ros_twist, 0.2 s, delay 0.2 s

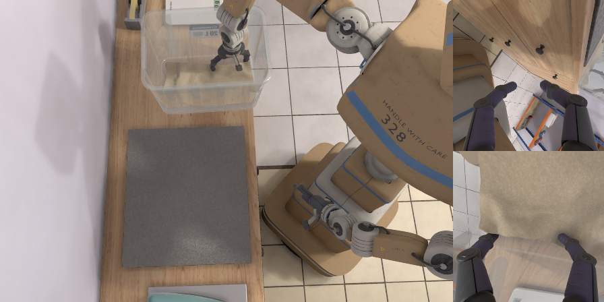R 47 -625 20, -5 -9 -99, 87 -50 1, 104, tips 0 -61 146, 0 60 147. L 222 -135 -24, -14 -70 -70, 7 -72 69, 40, tips 0 28 146, 0 -28 147. Camera 623 -108 1328, -24 -22 -95, -68 73 0

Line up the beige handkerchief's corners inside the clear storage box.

right_twist: {linear: {x: -0.005, y: 0.007, z: 0.000}, angular: {x: -0.01, y: -0.01, z: -0.08}}
right_gripper: {position: 0.113}
right_thumb: {thumb_x: 0.000, thumb_y: -0.014, thumb_z: 0.000}
right_index: {index_x: 0.000, index_y: 0.012, index_z: -0.004}
left_twist: {linear: {x: 0.000, y: 0.000, z: 0.000}, angular: {x: 0.00, y: 0.00, z: 0.00}}
left_gripper: {position: 0.040}
left_thumb: {thumb_x: 0.000, thumb_y: 0.000, thumb_z: 0.000}
left_index: {index_x: 0.000, index_y: 0.000, index_z: 0.000}
